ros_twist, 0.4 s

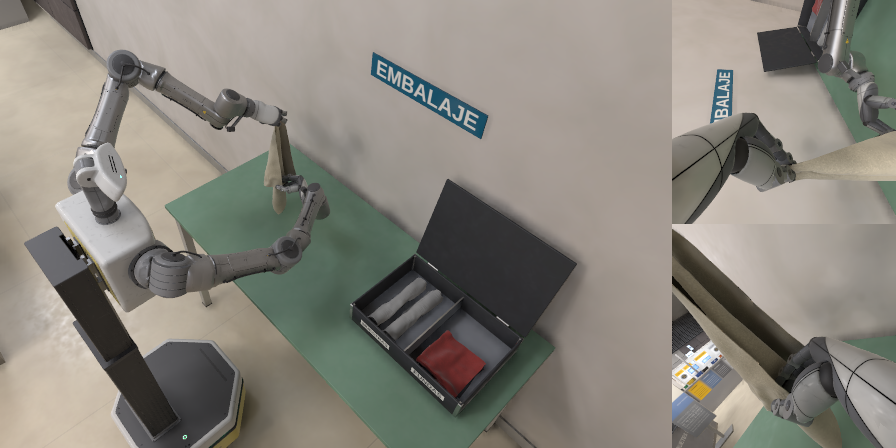R 727 90 203, -49 84 -23, 87 50 0, 18, tips 16 33 134, 25 67 136, 7 67 135, -11 68 131. L 758 108 492, 69 33 -64, -43 90 0, 0, tips 17 -42 135, 26 -51 135, 8 -52 135, -11 -52 131. Base. Camera -143 -1110 1603, 47 47 -75, 72 -69 2

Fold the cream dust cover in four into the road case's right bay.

right_twist: {linear: {x: -0.003, y: 0.003, z: -0.001}, angular: {x: 0.00, y: 0.00, z: 0.00}}
right_gripper: {position: 0.006}
right_thumb: {thumb_x: 0.003, thumb_y: 0.014, thumb_z: 0.001}
right_index: {index_x: 0.000, index_y: -0.017, index_z: -0.001}
right_middle: {middle_x: 0.000, middle_y: -0.013, middle_z: -0.001}
right_ring: {ring_x: 0.000, ring_y: -0.015, ring_z: 0.000}
left_twist: {linear: {x: 0.000, y: 0.000, z: 0.000}, angular: {x: 0.00, y: 0.00, z: 0.00}}
left_gripper: {position: 0.000}
left_thumb: {thumb_x: 0.000, thumb_y: 0.000, thumb_z: 0.000}
left_index: {index_x: 0.000, index_y: 0.000, index_z: 0.000}
left_middle: {middle_x: 0.000, middle_y: 0.000, middle_z: 0.000}
left_ring: {ring_x: 0.000, ring_y: 0.000, ring_z: 0.000}
cmd_vel: {linear: {x: 0.000, y: 0.000}, angular: {z: 0.000}}
